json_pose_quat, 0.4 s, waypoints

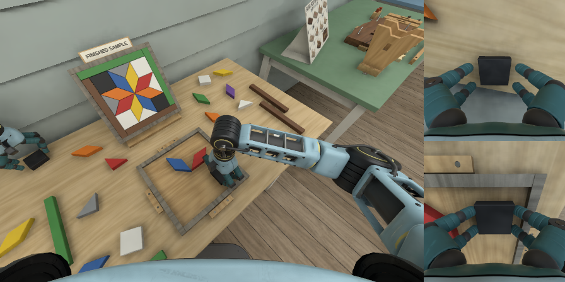R 375 -32 16, 0 0 -100, -76 -65 0, 52, tips 19 -34 118, 19 34 119, -19 34 119, -19 -34 119. L 432 632 31, 0 0 -100, -81 59 0, 65, tips 19 40 125, 19 -41 124, -19 -41 124, -19 41 124. Base. Head 0 55. Camera 126 2 567, 57 0 -82, 0 -100 0
{"right": {"position": [0.375, -0.032, 0.016], "rotation": [0.002, 0.909, -0.416, -0.001], "gripper": 0.052, "thumb": [0.019, -0.034, 0.118], "index": [0.019, 0.034, 0.119], "middle": [-0.019, 0.034, 0.119], "ring": [-0.019, -0.034, 0.119]}, "left": {"position": [0.432, 0.632, 0.031], "rotation": [0.002, -0.454, 0.891, 0.000], "gripper": 0.065, "thumb": [0.019, 0.040, 0.125], "index": [0.019, -0.041, 0.124], "middle": [-0.019, -0.041, 0.124], "ring": [-0.019, 0.041, 0.124]}, "base": [0.000, 0.000, 0.000], "head": [0.000, 0.960]}

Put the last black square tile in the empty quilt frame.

{"right": {"position": [0.375, -0.032, 0.014], "gripper": 0.038, "thumb": [0.019, -0.027, 0.117], "index": [0.019, 0.023, 0.117], "middle": [-0.019, 0.024, 0.116], "ring": [-0.019, -0.024, 0.116]}, "left": {"position": [0.432, 0.632, 0.011]}}
